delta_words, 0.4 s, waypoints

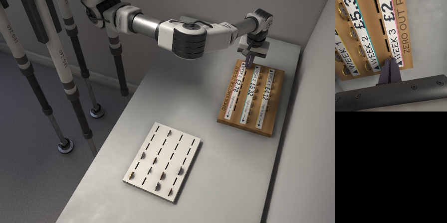R 335 940 923, 0 100 0, -94 0 35, 2. Base. Camera 978, 0 81 59, 100 0 0

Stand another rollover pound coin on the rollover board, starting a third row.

R right 0 open 13 B500500500
